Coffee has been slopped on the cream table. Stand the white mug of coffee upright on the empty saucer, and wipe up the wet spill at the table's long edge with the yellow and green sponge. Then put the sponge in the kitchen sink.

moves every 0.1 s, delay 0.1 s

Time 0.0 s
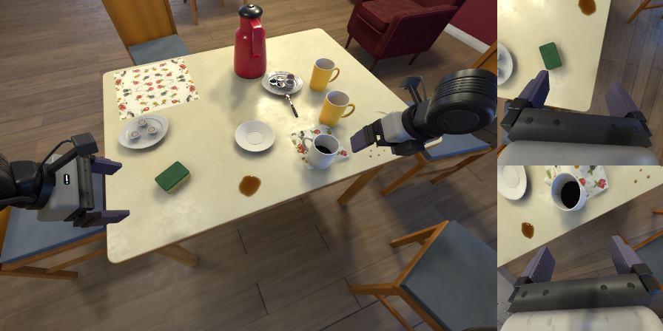C559 R573600323484595526599515506094e648573269 L435595292547583530537512408094e374598219 E479559

hold
R500499500 L500499500
R500495500e500495500 L500495500e500495500
R500489500e500489500 L500489500e500489500
R500484500e500483500 L500484500e500484499
R500481500e500480500 L500481500e500480500
R500476500e499481501 L500477500e500478501
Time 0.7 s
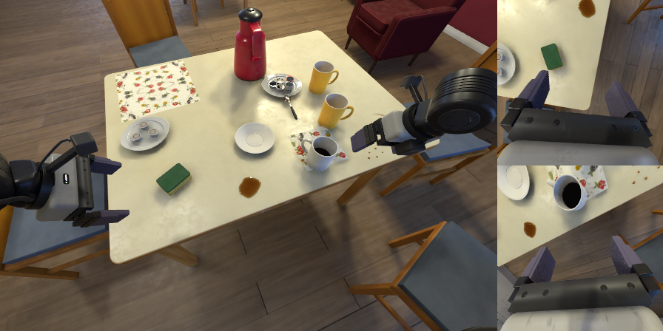C559 R573599323484595526599515506094e648572269 L435595292547583530537512408094e374596219 E479559

R500473500e499482502 L500473500e500476502
R500475500e499480502 L500474500e500477502
R500480501e500480501 L500479500e500480500
R500481500e500480500 L500481500e500481500
R500481499e500480500 L500481500e500480500
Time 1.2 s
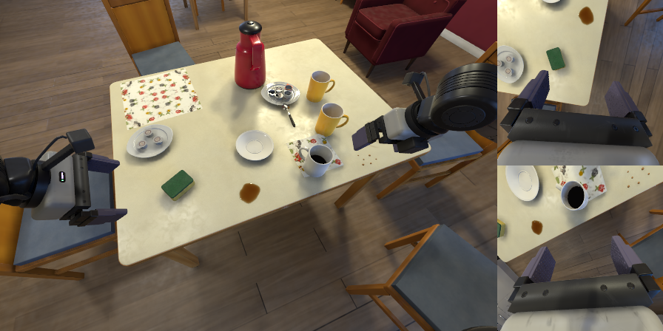C559 R573598323484595526599515506094e648573269 L435594292547583530537512408094e374596220 E479559

R500481500e500480500 L500482500e500481500
R500482500e500482500 L500482500e500482500
R500482500e500482500 L500482500e500482500
R500482500e500482500 L500481500e500481500
R500482500e500482500 L500482500e500481500
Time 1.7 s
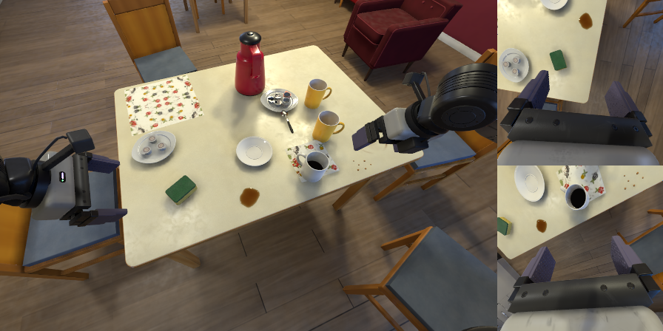C559 R573598323484595526599515506094e648573269 L435593292547583530537512408094e374595220 E479559

R500482500e500482500 L500482500e500482500
R500482500e500482500 L500482500e500482500
R500482500e500482500 L500482500e500482500
R500482500e500481500 L500483500e500482500
R500483500e500482500 L500483500e500483500
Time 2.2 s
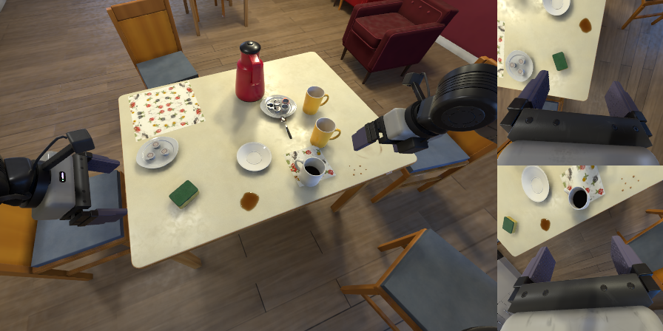C559 R573598323484595526599515506094e648572269 L435593292547583530537512408094e374595220 E479559

R500484500e500483500 L500484500e501484500
R500481500e500482500 L500481500e501481500
R500479500e500478500 L500479500e500478500
R500480500e500478500 L500480500e500479500
R500481500e500480500 L500481500e500481500
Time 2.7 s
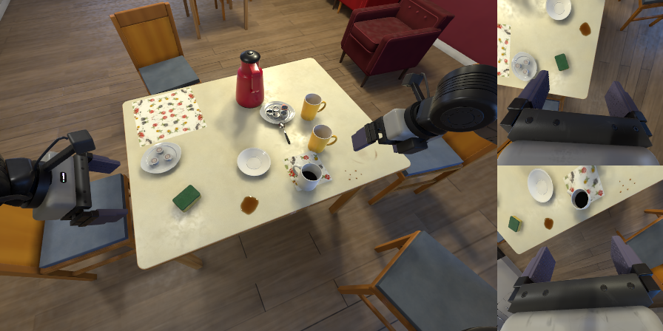C559 R573598323484595526599515507094e648573269 L435594292547583530537512408094e374596220 E479559

R500483500e500480500 L500483500e500482499
R500487500e501479498 L500487500e500484498
R500493500e501486499 L500493500e500490498
Re500494500
hold
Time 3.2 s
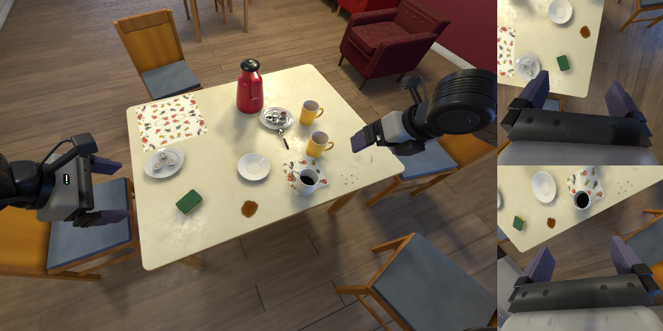C559 R573600323484595526599515506094e648573269 L435596292547583530537512408094e374598219 E479559

hold
hold
hold
R499506502502500500500
R497515504505500500500
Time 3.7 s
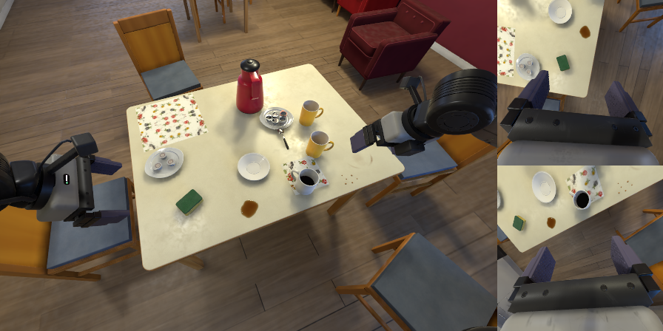C559 R573600323484595527599515507094e648573269 L435595292547583530537512408094e374598219 E479559

R496530507508500499500
R494542510511500499500
R493550513514500499500
R492554514516500498500
R491557514516500498500
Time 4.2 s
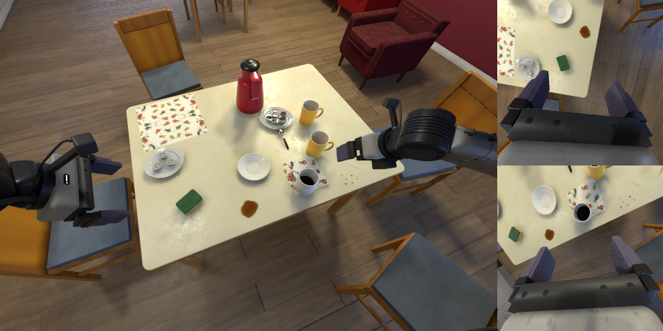C559 R570620329486589544599511509094e648579269 L435595292547583530537512408094e374597219 E479559

R491557513516500499500
R492556513517500499500e489550495
R492556514517500498500
R492558513516500498500
R491556513516500498500
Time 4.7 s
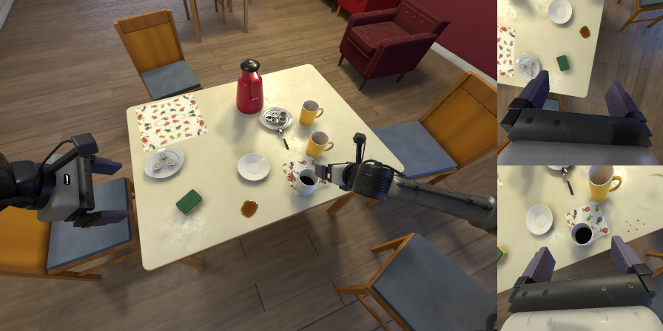C559 R566651336488572568599505512094e641606266 L435596292547583530537512408094e374598219 E479559

R493550511515500499500
R494542509513500499500
R496531507509500499500
R497519505505500499500
R499509503503500499500
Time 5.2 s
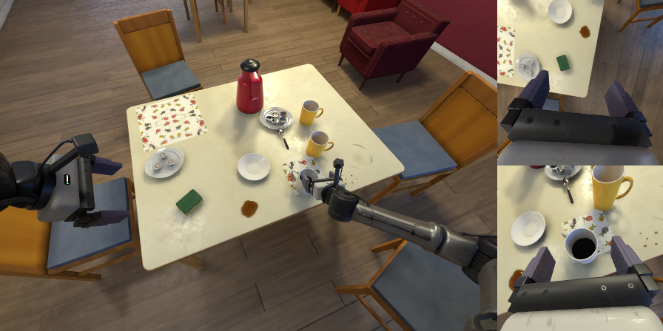C559 R562673341489556582599501513094e632625260 L435596292547583530537512408094e374598219 E479559

hold
hold
hold
R500500500
hold
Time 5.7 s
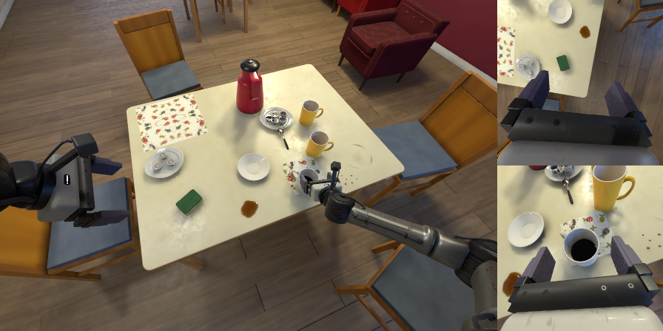C559 R562674342489554583599500513094e632625260 L435596292547583530537512408094e374598219 E479559

hold
R500504501
R499509502
R499516504
R498522506
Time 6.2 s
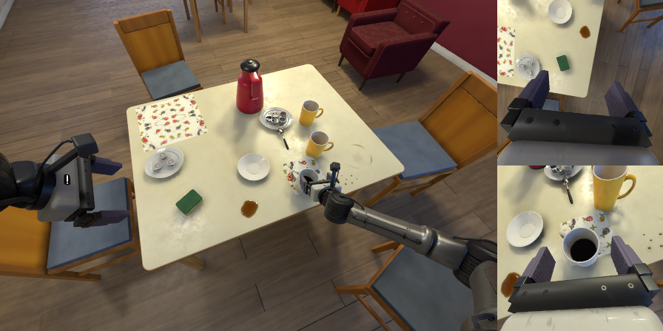C559 R562677342490554583599500513094e630628259 L435596292547583530537512408094e374598219 E479559

R498525508
R498524508
R498519508
R498514508
R499511509
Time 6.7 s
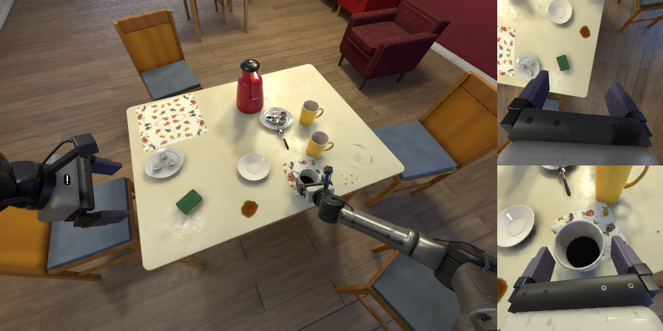C559 R561689347489554583599500513094e624634260 L435596292547583530537512408094e374598219 E479559

R499510510
R499507508
R499504506
hold
hold
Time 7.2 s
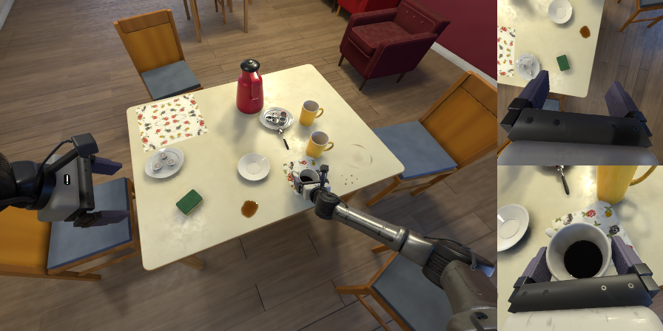C559 R560693351490554583599500513094e621636261 L435596292547583530537512408094e374598219 E479559

R500499500500500501481
hold
hold
hold
hold
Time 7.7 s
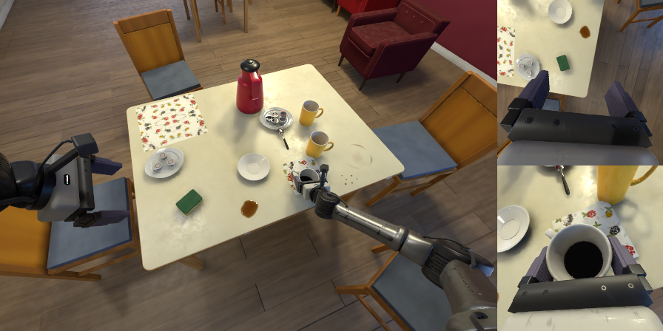C559 R560693351489554583599501513083e621636261 L435596292547583530537512408094e374598219 E479559

hold
hold
hold
R500497500
R499492500
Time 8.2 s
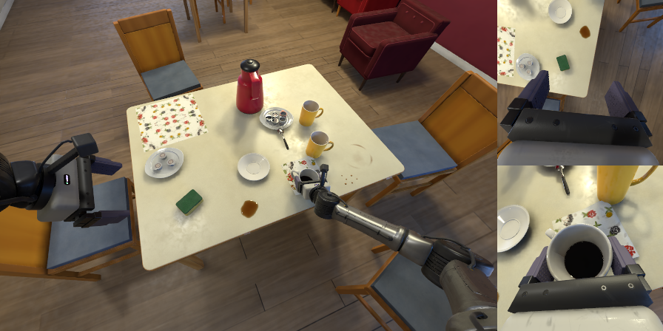C559 R560693351489554583599501513083e621636261 L435596292547583530537512408094e374598219 E479559

R496484502
R494478504
R488473507
R482473508e494500511
R472478512500500500500
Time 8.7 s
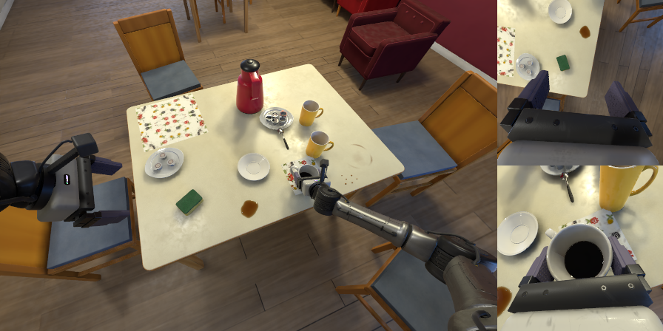C559 R556683352489555583599500513083e621633266 L435596292547583530537512408094e374598219 E479559

R463486515
R457491518
R455496519
R455498519
R455498518
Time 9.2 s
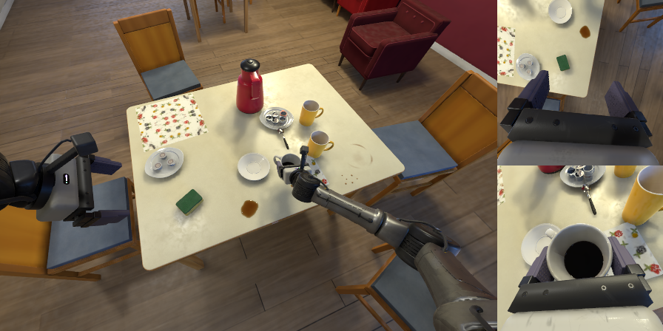C559 R535677361489555583599500513083e602639276 L435595292547583530537512408094e374597219 E479559

R456498518500500500500
R457500517
R464503514
R472507511
R479511509
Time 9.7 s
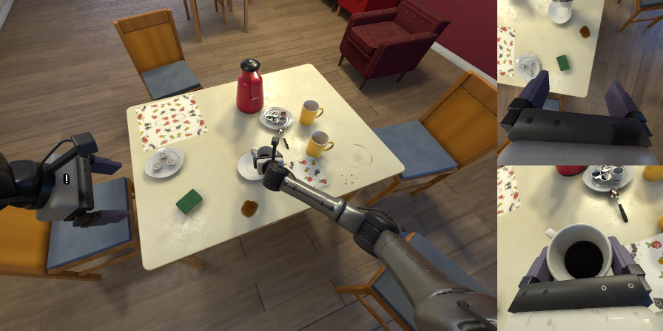C559 R513678370490555583599500512083e581642283 L435595292547583530537512408094e374597219 E479559

R483514507
R487514505
R491513503
R495510502
R497506501
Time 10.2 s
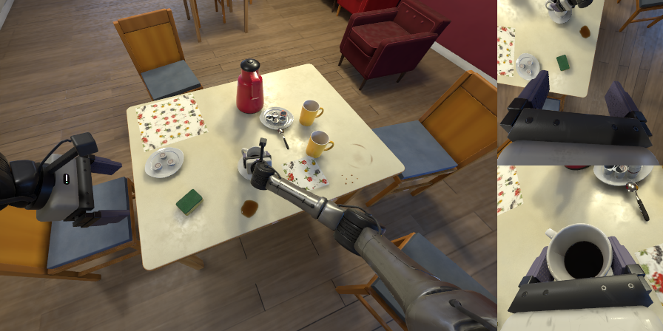C559 R506686373489555583599500512083e571642284 L435595292547583530537512408094e374597219 E479559

hold
R500500500
hold
hold
R500501501
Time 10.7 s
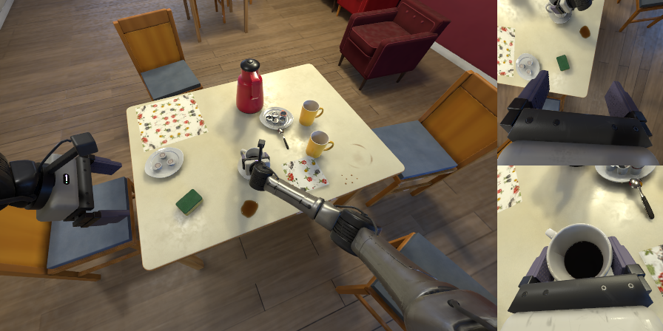C559 R505687373489555583599500513083e571643284 L435595292547583530537512408094e374597219 E479559

R499503501
R498504501501500499500
R499505501
R499506501
R500505501
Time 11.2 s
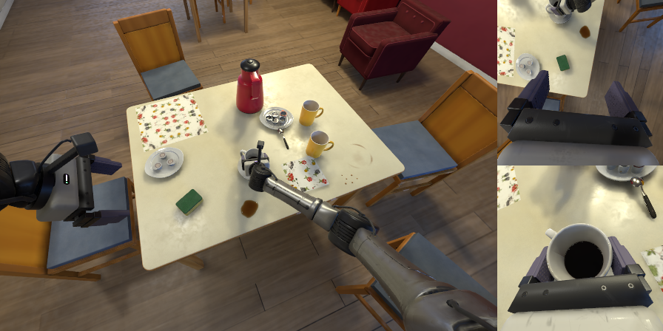C559 R505690374490554583599499512083e569643284 L435595292547583530537512408094e374597219 E479559

R500503501
R500502501
R500501500
hold
hold
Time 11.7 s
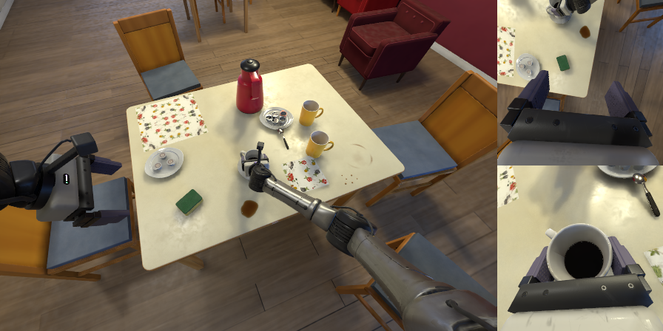C559 R505691374490554583599500513083e568643283 L435595292547583530537512408094e374597219 E479559

R500499500500500500500
hold
hold
hold
R500499500
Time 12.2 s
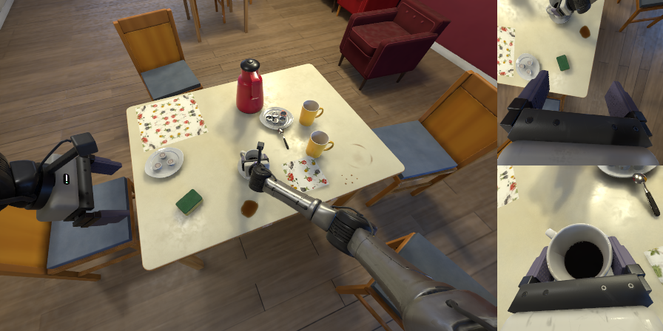C559 R505691374490554583599500513083e568643284 L435595292547583530537512408094e374597219 E479559

hold
hold
hold
R500500501500500500511
hold
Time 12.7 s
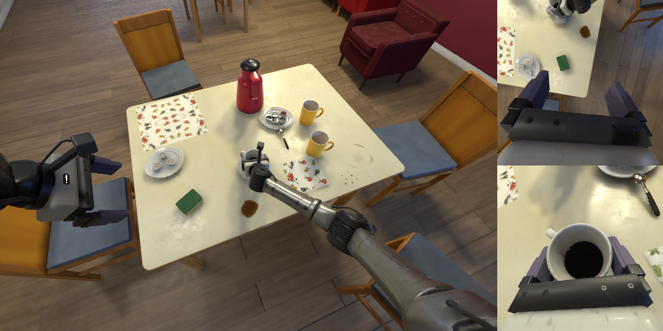C559 R505691374490554583599500513083e568643284 L435595292547583530537512408094e374597219 E479559

hold
hold
R500500498
R501498494
R502495489
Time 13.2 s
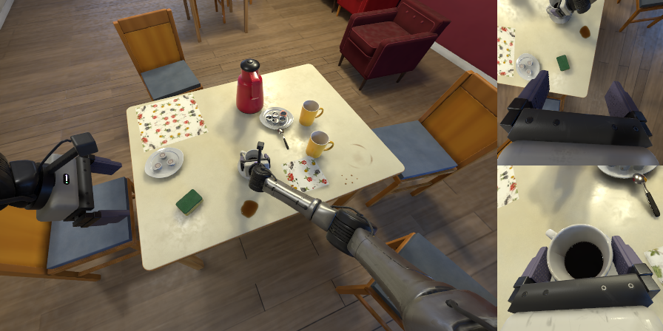C559 R505691374490554583599500513094e569643283 L435595292547583530537512408094e374597219 E479559

R504489481
R505483476
R508480474
R511477476500501500500
R519472477499502500500
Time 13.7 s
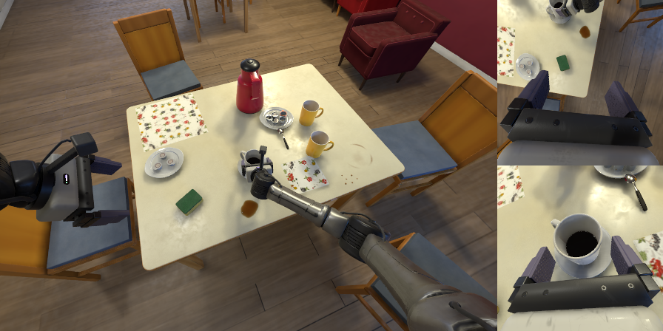C559 R508683362490555583599500512094e581645278 L435595292547583530537512408094e374597219 E479559

R526467478498503500500
R534466480498503500500
R539469482498503500500
R543473483498503500500
R546477483498503500500
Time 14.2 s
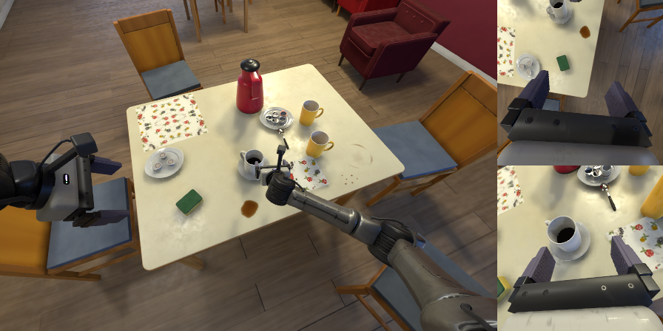C559 R524666351494557582600500508094e602640275 L435595292547583530537512408094e374597219 E479559

R549482483498503499500
R550485484498504499500e545479485
R551486485498504500500e544475483
R550488485498503500500
R546489487499503500500
